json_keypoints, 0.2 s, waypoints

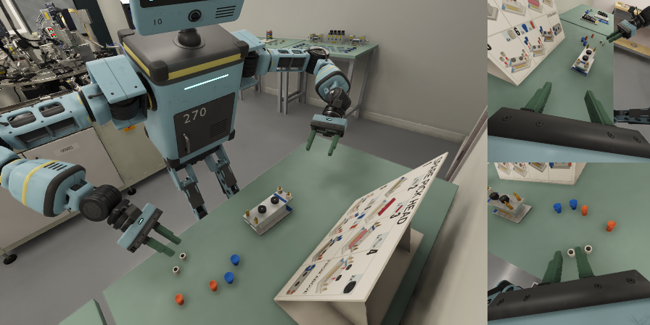R 397 -337 901, 60 43 -68, 58 -81 0, 25. L 465 201 974, 26 -83 -50, -95 -30 0, 64. Base. Camera 815 -382 1424, -64 48 -60, 64 76 -9
{"right": {"points": [325.2, -387.8, 981.7, 384.0, -318.0, 900.5, 410.4, -355.0, 900.6]}, "left": {"points": [433.6, 300.2, 1034.2, 425.0, 188.4, 974.1, 505.3, 213.8, 974.3]}, "base": [0.0, 0.0, 0.000]}

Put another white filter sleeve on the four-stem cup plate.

{"right": {"points": [324.5, -390.2, 980.4, 383.7, -320.9, 899.2, 409.9, -357.9, 899.3]}, "left": {"points": [433.5, 300.1, 1034.5, 424.9, 188.4, 974.4, 505.2, 213.7, 974.6]}}
